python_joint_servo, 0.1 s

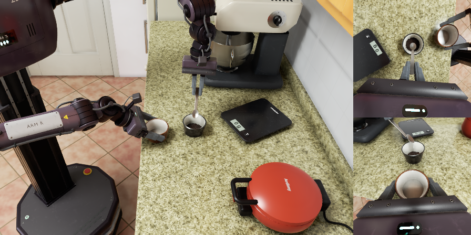R joints 51 10 -92 87 -12 -34 -114, 452 226 35, 43 66 -62, 84 -54 0, 83. L joints 113 67 -125 93 -67 13 -120, 501 381 134, 10 -15 -98, -83 -56 0, 11. Torso joints 829. Camera 962 -299 762, -46 57 -68, 77 64 2
right.servo_j([0.893, 0.176, -1.614, 1.525, -0.210, -0.589, -1.996])
right.gripper.move(0.083)
left.servo_j([1.971, 1.166, -2.179, 1.625, -1.164, 0.235, -2.088])
left.gripper.move(0.011)
torso.move(0.829)

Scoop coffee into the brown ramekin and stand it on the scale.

right.servo_j([0.893, 0.177, -1.615, 1.527, -0.209, -0.589, -1.997])
right.gripper.move(0.070)
left.servo_j([1.973, 1.168, -2.184, 1.633, -1.175, 0.216, -2.088])
left.gripper.move(0.000)
